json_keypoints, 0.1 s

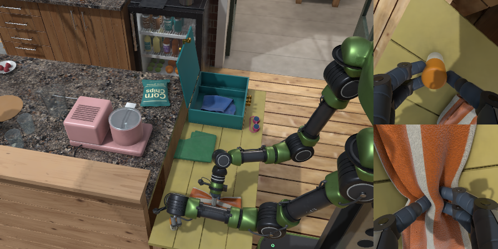R 499 -6 24, 1 0 -100, -6 -100 0, 7, tips 0 -13 144, 12 11 145, -12 11 146. L 659 147 69, 1 0 -100, 49 -87 0, 24, tips 0 21 145, 12 -22 147, -12 -20 146. Base. Camera 438 921 1472, 14 -68 -72, -98 -20 -1
{"right": {"points": [498.1, -5.7, 144.0, 499.9, 7.1, 24.0, 498.4, -19.4, 24.1], "thumb": [0.0, -12.7, 144.0], "index": [11.5, 11.2, 145.1], "middle": [-11.5, 10.7, 145.6]}, "left": {"points": [658.0, 146.9, 188.9, 669.8, 127.9, 68.9, 648.0, 166.3, 68.8], "thumb": [0.0, 20.6, 145.2], "index": [11.5, -21.7, 146.9], "middle": [-11.5, -19.8, 146.3]}, "base": [0.0, 0.0, 0.000]}

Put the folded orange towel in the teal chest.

{"right": {"points": [498.4, -5.6, 158.2, 499.8, 4.1, 38.2, 498.6, -16.2, 38.3], "thumb": [0.0, 12.9, 130.1], "index": [11.5, -8.3, 136.2], "middle": [-11.5, -9.7, 135.9]}, "left": {"points": [658.3, 147.0, 205.8, 666.4, 134.3, 85.8, 651.8, 160.1, 85.8], "thumb": [0.0, 10.2, 141.8], "index": [11.5, -11.5, 143.9], "middle": [-11.5, -12.0, 143.7]}, "base": [0.2, 0.0, 0.000]}
